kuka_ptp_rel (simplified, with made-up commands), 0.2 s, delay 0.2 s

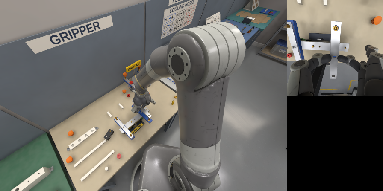R joints -32 21 3 124 -11 39 63, 415 251 1018, 0 1 -100, 80 -60 0, 16, tips 0 -23 158, 30 99 175, 0 17 160, -30 99 175. Torso joints 865. Base. Camera 13 169 1725, 59 10 -80, 17 -99 0

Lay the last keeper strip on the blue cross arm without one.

PTP_REL {A1 -0.01, A2 0.18, A3 -0.01, A4 -0.06, A5 0.02, A6 -0.11, A7 0.04}
GRIP(1.3)
